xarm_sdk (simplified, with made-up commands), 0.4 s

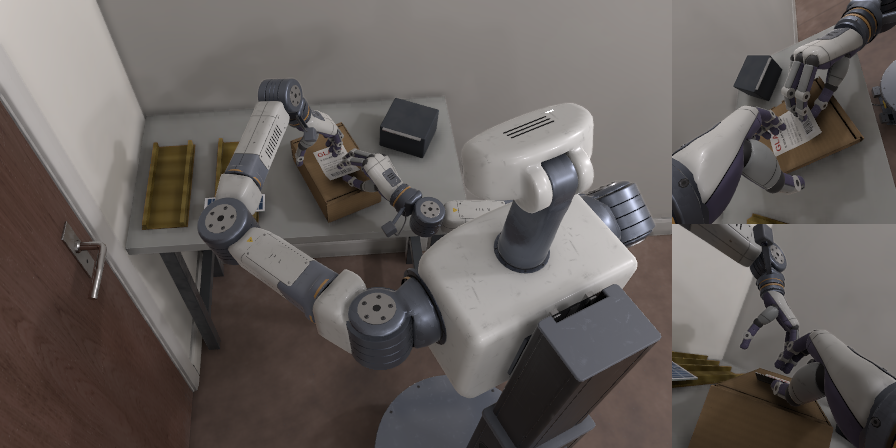R 556 45 901, 76 47 -46, 54 -4 84, 17, tips 15 30 124, 24 62 126, 6 62 125, -10 41 66, -21 39 60. L 612 91 921, -1 20 -98, -6 98 20, 76, tips 15 -2 124, 21 -92 125, 4 -93 125, -13 -93 122, -27 -93 108. Base. Camera -284 435 2049, 52 -22 -83, -44 -90 -4
right.set_servo_cartesian([555.7, 44.7, 900.8, 118.5, -16.5, 113.0])
right.set_gripper_position(147)
right.move_thumb(15.5, 30.3, 124.4)
right.move_index(23.8, 61.8, 125.6)
right.move_middle(6.2, 62.0, 125.1)
right.move_ring(-9.7, 40.6, 65.8)
right.move_little(-21.4, 39.2, 59.6)
left.set_servo_cartesian([612.4, 90.9, 921.1, 168.3, 0.3, -176.7])
left.set_gripper_position(673)
left.move_thumb(15.4, -1.6, 124.3)
left.move_index(21.1, -92.3, 125.1)
left.move_middle(4.2, -92.7, 125.2)
left.move_ring(-12.7, -92.7, 122.0)
left.move_little(-27.5, -93.0, 107.8)
base.move(0.0, 0.0, 0.0)

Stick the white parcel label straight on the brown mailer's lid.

right.set_servo_cartesian([556.1, 44.7, 900.4, 118.5, -16.5, 113.0])
right.set_gripper_position(151)
right.move_thumb(13.5, 29.7, 124.5)
right.move_index(23.8, 62.0, 125.6)
right.move_middle(6.2, 61.4, 124.9)
right.move_ring(-9.8, 40.2, 65.3)
right.move_little(-21.2, 39.2, 59.7)
left.set_servo_cartesian([613.0, 90.8, 896.3, 168.2, 0.2, -176.7])
left.move_thumb(15.5, -1.5, 124.3)
left.move_index(21.0, -92.0, 124.9)
left.move_middle(4.3, -93.0, 125.1)
left.move_ring(-12.7, -92.5, 122.0)
left.move_little(-27.9, -94.4, 107.2)
